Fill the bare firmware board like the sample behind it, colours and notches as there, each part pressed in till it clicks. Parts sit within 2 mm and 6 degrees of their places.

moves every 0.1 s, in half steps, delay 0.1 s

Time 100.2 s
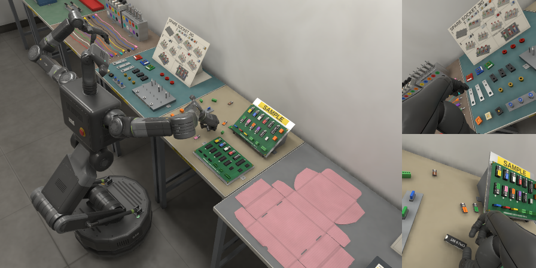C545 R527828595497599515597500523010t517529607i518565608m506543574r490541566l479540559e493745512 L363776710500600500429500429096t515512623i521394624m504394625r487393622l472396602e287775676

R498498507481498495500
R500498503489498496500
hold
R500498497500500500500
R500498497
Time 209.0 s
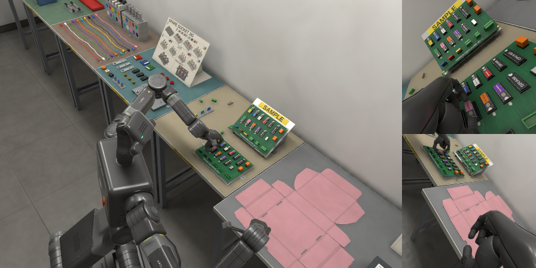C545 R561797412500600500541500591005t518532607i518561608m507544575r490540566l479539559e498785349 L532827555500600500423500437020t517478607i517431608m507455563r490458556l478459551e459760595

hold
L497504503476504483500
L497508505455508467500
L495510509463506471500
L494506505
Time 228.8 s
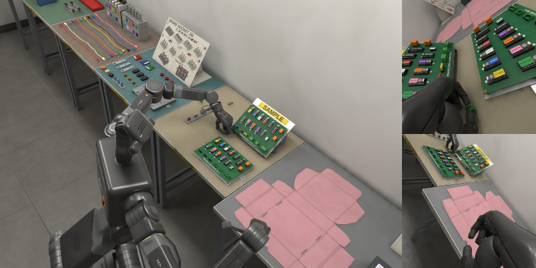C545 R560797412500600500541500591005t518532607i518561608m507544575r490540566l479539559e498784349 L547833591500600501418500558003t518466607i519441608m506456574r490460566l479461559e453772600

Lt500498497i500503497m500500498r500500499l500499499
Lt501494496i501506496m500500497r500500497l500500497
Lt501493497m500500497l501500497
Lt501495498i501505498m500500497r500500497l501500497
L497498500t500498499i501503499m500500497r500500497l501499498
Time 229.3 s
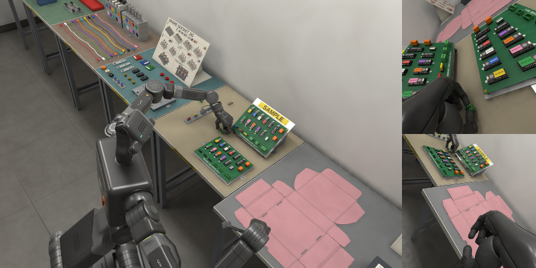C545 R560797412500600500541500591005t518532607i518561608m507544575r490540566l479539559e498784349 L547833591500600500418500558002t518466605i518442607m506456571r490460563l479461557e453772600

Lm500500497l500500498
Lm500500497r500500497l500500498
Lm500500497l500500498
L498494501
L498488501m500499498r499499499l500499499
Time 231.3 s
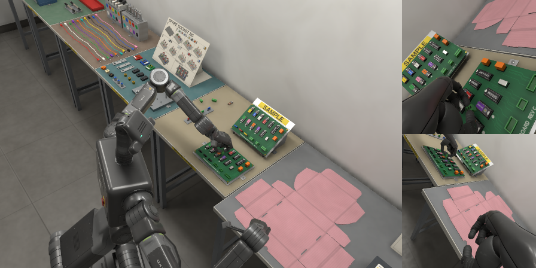C545 R560797412500600500541500591005t518532607i518561608m507544575r490540566l479539559e498785349 L542822542500600500405500470002t518466606i519443608m506455563r490457556l478458551e465745586

L490502415500452500500
L491510441500464500500
L492518465500478500500e536504453
L496514485e517500476
Lt500494498i501507497r500499499
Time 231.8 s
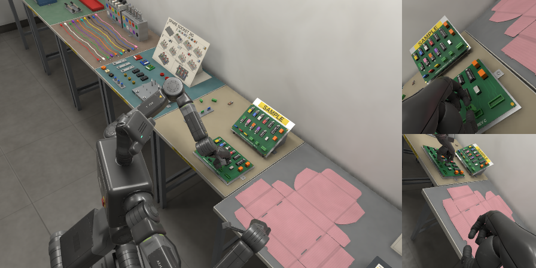C545 R560797412500600500541500591005t518532607i518561608m507544575r490540566l479539559e498785349 L541824522500600500422501437002t518466606i519443608m506455563r490457556l478458551e481744568

Lt500497499i500505498
Lr499500500
Lm500500501r500501501l501501501
L498500501500498500500
L495502504
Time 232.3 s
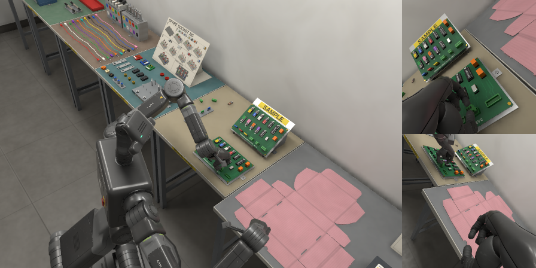C545 R560797412500600500541500591005t518532607i518561608m507544575r490540566l479539559e498784349 L541825522500600500423500437002t518466606i518443608m506455563r490457556l478458551e482743567

L495506504
L495506504
L497508503
L498510501
L498510501
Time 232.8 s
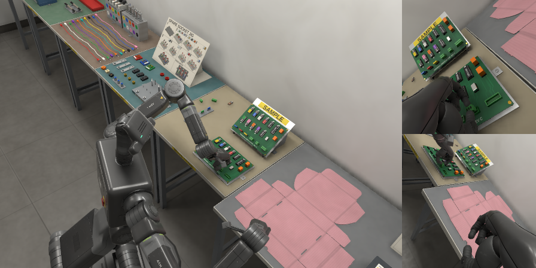C545 R560797412500600500541500591005t518532607i518561608m507544575r490540566l479539559e498784349 L540827522500600500423500436002t518466606i518443608m506455564r490458557l479459552e482744567

hold
hold
Li501504498
Lt500499499i500502499
Lt500501500i500499500
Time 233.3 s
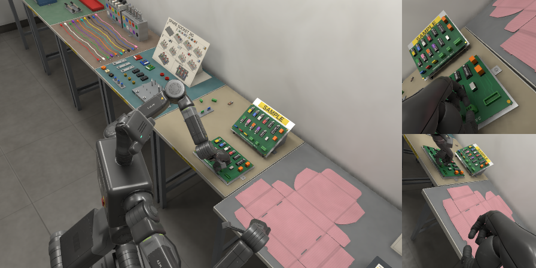C545 R560797412500600500541500591005t518532607i518561608m507544575r490540566l479539559e498784349 L540828522500600500423500436002t518466606i518443608m506455564r490458557l479459552e483745567

hold
Lt500503500i500498500
Lt500503500i500497500
hold
hold
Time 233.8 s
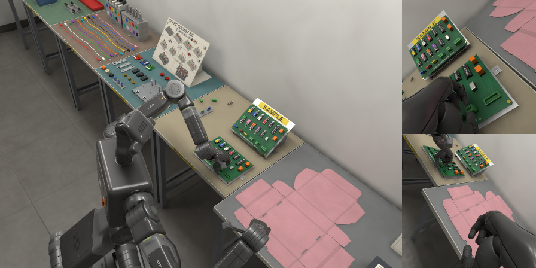C545 R560797412500600500541500591005t518532607i518561608m507544575r490540566l479539559e498784349 L540828522500600500423500436006t518469606i518441608m506455564r490458557l479459552e483745567

Lt500498500i500498500m500501505r500500503l500501504
L497488500m500500506r500501504l500501503
L497476500i500501500m500501510r500502509l500502507
L497478500t500499499i500502499m500500506
L496490501t500497499i500505498m500501502r500501503l501501503
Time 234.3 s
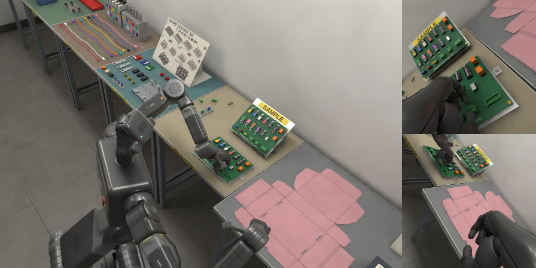C545 R560797412500600500541500591005t518532607i518561608m507544575r490540566l479539559e498784349 L540826522500600500423500436006t518468606i518438608m506456570r490459561l478460556e482744567

L494498499t499496500i500504500m500500501r500500501l501500501
L494498499i500504500
L493498498t500497501i501504501l500500501
L492498499i500505500
L494502499t500498500i500505500
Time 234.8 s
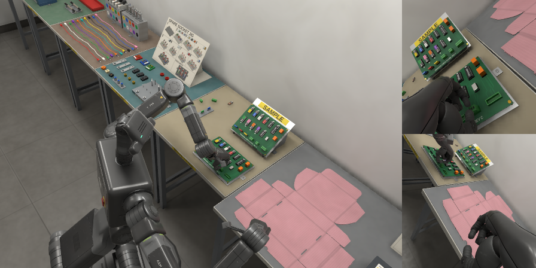C545 R560797412500600500541500591005t518532607i518561608m507544575r490540566l479539559e498784349 L540825522500600500423500436000t517464606i519444608m506457574r490460566l479461559e482744567

L496506501t500497500i500504500
L496516501
L497522500t500496500
L496528501t500495499
L496534501t500498498i500501500
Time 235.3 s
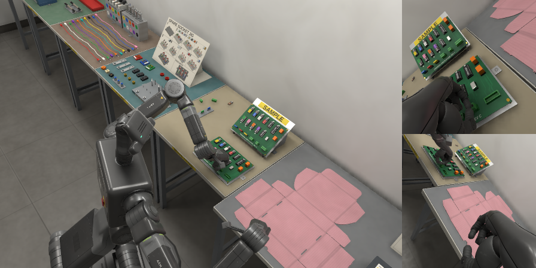C545 R560797412500600500541500591005t518532607i518561608m507544575r490540566l479539559e498784349 L539827522501600500423501436000t517462607i519449607m506457574r490460566l479461560e482745567

L497534500t501495496i501503499m500500498r500500498l500500498
Lt501492495i501506498m500500497r500500497l501500497
Lt501490496i501507500m500500497
Lm500500497r500500497l501499497
Li501506501m500500497r500500497
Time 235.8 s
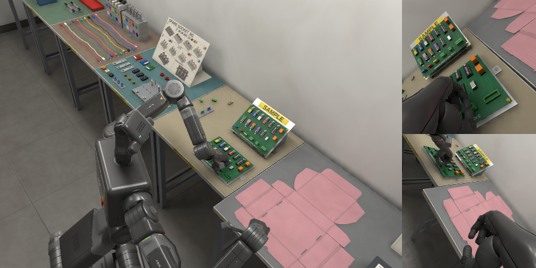C545 R560797412500600500541500591005t518532607i518561608m507544575r490540566l479539559e498784349 L539828522503600500424502435000t517462605i520450603m507456571r490460563l479461557e483746567

L496520501t501491497i500504501l500500498e505502493
L494498499t501496498i499498502m500500501r500500501l501500501e497490497
L495484507t501502500i499491504m500501503r500499503l500501502e493488501
L496480521500498503500t500506501i498489503m500500505r500500504l500501503e486488511
L495482548500496500500m500500503r499499503e476490527
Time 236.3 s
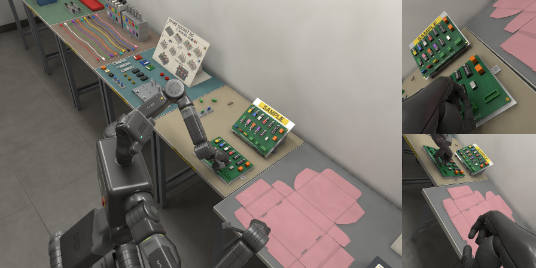C545 R561797412500600500541500591005t518532607i518561608m507544575r490540566l479539559e498785349 L539827522500600500423500436000t517461605i519448606m507457570r491460562l479461556e482745567

L492490579500492500500t500504501m500500502r499500502l500500502e464498547
L492494604500490500500t500503500i499496500e453502559
L493498619500490500500t500503500e444504564
L494498623500488500500r500500501l500500501e441510564
L494498623500488500500i500499500e438512560
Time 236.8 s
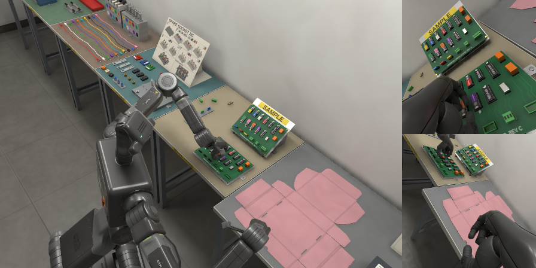C545 R560797412500600500541500591005t518532607i518561608m507544575r490540566l479539559e498785349 L538824542500600500428500431007t517468606i518437608m507457574r490459566l479461559e471744579

L494498623500488500500e440532562
L493498624502488499500e440540559
L491500626502488499500
L493500624500488500500e443536544
L493500624500488500500
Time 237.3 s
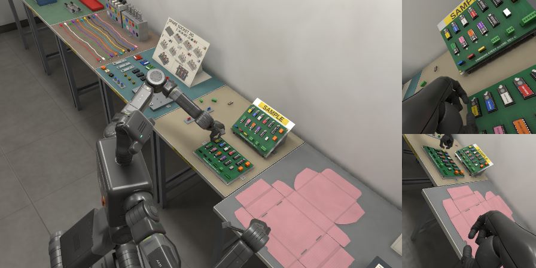C545 R560797412500600500541500591005t518532607i518561608m507544575r490540566l479539559e498784349 L536824574500600500436500424008t517470607i518436608m507457574r490459566l479461560e455751594

L494498626500488500500
L494496623502490499500
L491498623502488499500
L491500623502488499500e476514512
L491498623500488500500e487506506
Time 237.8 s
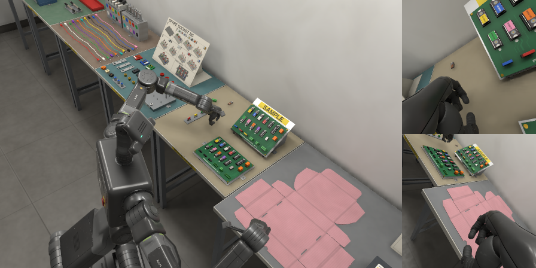C545 R560797412500600500541500591005t518532607i518561608m507544575r490540566l479539559e498785349 L535825605500600500444500417008t517470607i518436608m507457574r490459566l479461560e445758601

L494498623500488500500
L493498624502488499500
L493500622502488499500
L493498619502488499500
L494498613502490499500e532518492
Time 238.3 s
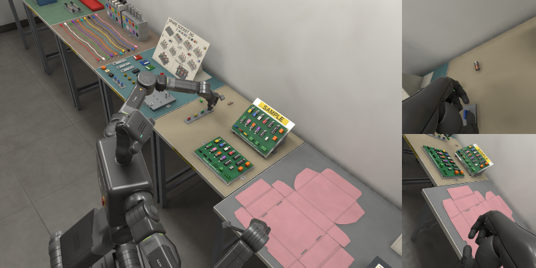C545 R560797412500600500541500591005t518532607i518561608m507544575r490540566l479539559e498784349 L533825637500600499452499412008t517470607i518436608m507457574r490459566l479461560e444762602

L496496596502492499500e537516488
L496498575502494499500e537518488
L499504550502494499500
L498506530
L499502511
